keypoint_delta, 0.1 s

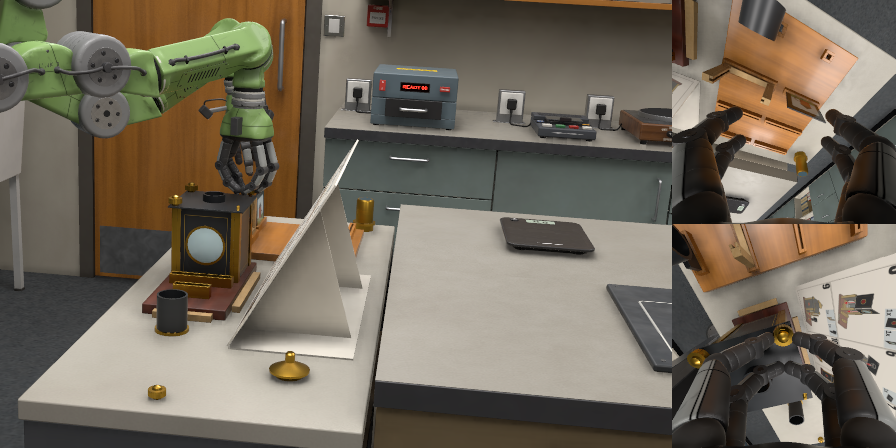R -146 372 1676, 0 100 0, 93 0 -37, 18, tips 18 -17 146, 18 17 145, -18 7 143, -18 -7 142. L -155 372 1926, 19 98 6, -30 0 96, 93, tips 18 54 147, 18 -54 146, -18 -54 147, -18 54 147. Base. Camera 543, 1 25 97, 100 -6 0

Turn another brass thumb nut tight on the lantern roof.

R498500503516500499483500502t500514495i500481493m500491496r500509496 L500500500499500504502500496t500500500i500500500m500500500r500500500 B500500500
